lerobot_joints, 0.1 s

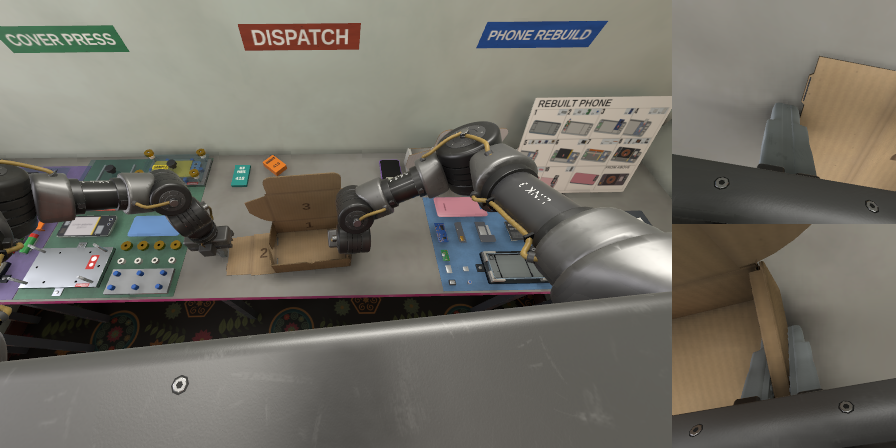R joints 69 7 -118 96 -61 -51 -2, 473 -72 22, 46 0 -89, -1 -100 0, 9. L joints 73 37 -116 93 -54 -15 -36, 461 301 12, 0 0 -100, 0 -100 0, 0. Torso joints 853. Base. Head -6 60. Camera 114 -6 732, 50 -5 -87, -10 -100 0
{"right_j1.pos": 69.3, "right_j2.pos": 6.8, "right_j3.pos": -118.1, "right_j4.pos": 96.1, "right_j5.pos": -60.5, "right_j6.pos": -51.1, "right_j7.pos": -1.7, "right_grip.pos": 9, "left_j1.pos": 73.3, "left_j2.pos": 37.4, "left_j3.pos": -116.1, "left_j4.pos": 92.7, "left_j5.pos": -54.0, "left_j6.pos": -14.8, "left_j7.pos": -36.4, "left_grip.pos": 0, "t1.pos": 853.5, "forward.pos": 0.0, "left.pos": 0.0, "turn_left.pos": 0.0, "pan.pos": -5.6, "tilt.pos": 60.1}

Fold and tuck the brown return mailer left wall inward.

{"right_j1.pos": 68.4, "right_j2.pos": 6.4, "right_j3.pos": -119.6, "right_j4.pos": 95.2, "right_j5.pos": -58.5, "right_j6.pos": -54.1, "right_j7.pos": -2.4, "right_grip.pos": 8, "left_j1.pos": 73.0, "left_j2.pos": 36.5, "left_j3.pos": -115.9, "left_j4.pos": 92.1, "left_j5.pos": -54.1, "left_j6.pos": -14.7, "left_j7.pos": -35.6, "left_grip.pos": 0, "t1.pos": 852.8, "forward.pos": 0.0, "left.pos": 0.0, "turn_left.pos": 0.0, "pan.pos": -5.6, "tilt.pos": 60.1}
